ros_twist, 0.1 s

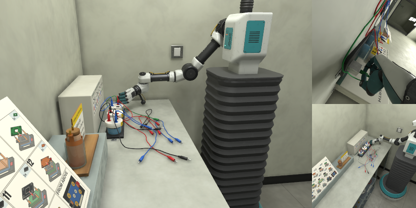R 691 -166 68, 98 0 -22, -2 100 -7, 0, tips 17 37 105, 19 56 108, 6 45 62, -11 43 56, -23 41 51. Base. Camera 605 1183 512, -12 -94 -33, -99 13 0

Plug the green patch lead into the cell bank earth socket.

twist: {linear: {x: -0.003, y: -0.008, z: -0.017}, angular: {x: 0.00, y: 0.00, z: 0.00}}
gripper: {position: 0.000}
thumb: {thumb_x: 0.000, thumb_y: 0.000, thumb_z: 0.000}
index: {index_x: 0.000, index_y: 0.000, index_z: 0.000}
middle: {middle_x: 0.000, middle_y: 0.000, middle_z: 0.000}
ring: {ring_x: 0.000, ring_y: 0.000, ring_z: 0.000}
little: {little_x: 0.000, little_y: 0.000, little_z: 0.000}
cmd_vel: {linear: {x: 0.000, y: 0.000}, angular: {z: 0.00}}
